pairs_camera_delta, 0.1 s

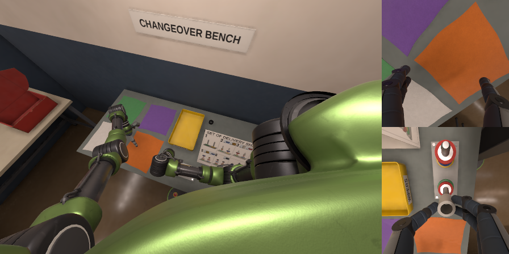R -122 219 800, 1 48 88, -24 85 -46, 23, tips 0 -20 145, 12 19 146, -12 20 146. L -416 67 935, 0 47 88, 37 82 -43, 126, tips 0 75 145, 12 -74 147, -12 -74 147. Base. Head -22 62. Camera 981, 0 -47 -88

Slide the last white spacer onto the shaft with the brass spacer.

R: position x=+0 y=+3 z=+6 rotation rx=+0.1 ry=+0.0 rz=+0.0 grip=-15 thumb thumb_x=+0 thumb_y=+11 thumb_z=-4 index index_x=+0 index_y=-9 index_z=-3 middle middle_x=+0 middle_y=-10 middle_z=-4 | L: position x=+0 y=+0 z=+0 | base forward=+0 left=+0 turn_left=+0.0
